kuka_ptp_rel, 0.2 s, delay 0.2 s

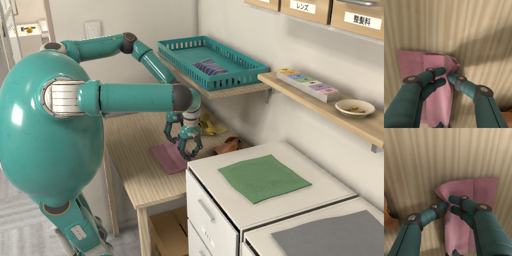R joints 89 35 -97 82 93 -64 -116, 471 -70 40, -4 3 -100, -100 1 4, 2, tips 0 -9 143, 12 9 145, -12 11 145. L joints 97 36 -111 83 -75 54 59, 472 97 39, -6 -3 -100, 100 0 -6, 4, tips 0 9 143, 12 -12 146, -12 -11 146. Torso joints 484. Base. Camera -68 -1414 868, 34 83 -43, 92 -39 -3

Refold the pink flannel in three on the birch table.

R: PTP_REL {A1 1.17, A2 3.30, A3 0.30, A4 6.97, A5 -2.82, A6 1.19, A7 4.67}
R: GRIP(0.0)
R: SET_index({index_x 0.0, index_y -1.5, index_z -0.8})
L: PTP_REL {A1 2.32, A2 3.07, A3 -0.59, A4 6.50, A5 -3.01, A6 -2.34, A7 4.49}
L: GRIP(0.0)
